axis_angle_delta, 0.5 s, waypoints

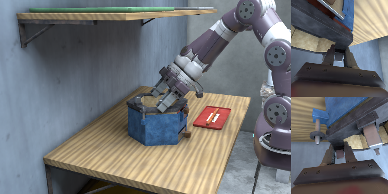R 583 -48 155, 57 35 -74, -52 85 0, 29. L 485 114 155, 57 36 -74, -52 85 1, 29. Base. Camera 77 1086 513, 42 -86 -29, -90 -44 -1

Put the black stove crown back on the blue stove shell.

right position: 4.5 -0.1 0.0; rotation: 0.15 0.99 -0.02 0.4; gripper: 0.0
left position: 4.5 -0.1 0.0; rotation: -0.18 -0.74 0.65 0.3; gripper: 0.0
base: 0.0 0.0 0.0
